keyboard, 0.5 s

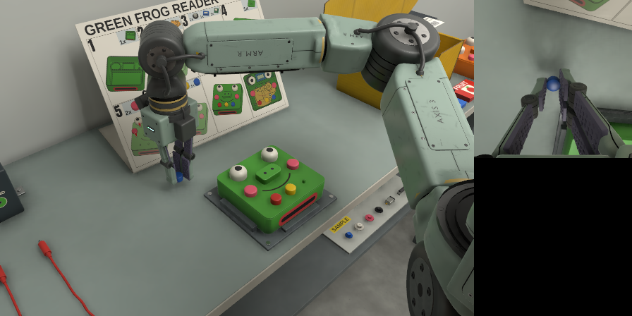R -118 512 581, -1 100 0, 67 0 74, 17. Camera 555, -1 64 77, 100 1 0

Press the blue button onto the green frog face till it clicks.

> d83 r69 s14 i7 q19 j4 x9
